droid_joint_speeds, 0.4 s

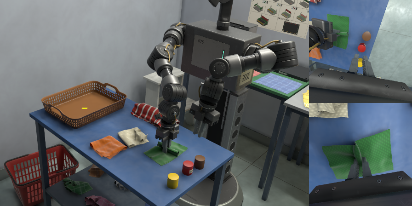R joints 89 -22 -117 49 -67 18 75, 543 103 14, -1 3 -100, -100 0 1, 11. L joints 120 35 -125 100 -61 21 -26, 559 270 194, 7 -12 -99, 1 99 -12, 14. Torso joints 703. Base. Camera 1591 918 947, -67 -58 -47, -68 73 7

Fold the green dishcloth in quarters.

[0.00, 0.00, 0.00, 0.01, 0.00, -0.02, 0.01, 0.95, 0.00, 0.00, 0.00, 0.00, 0.00, 0.00, 0.00, 0.87, 0.000, 0.000, 0.000, 0.000]
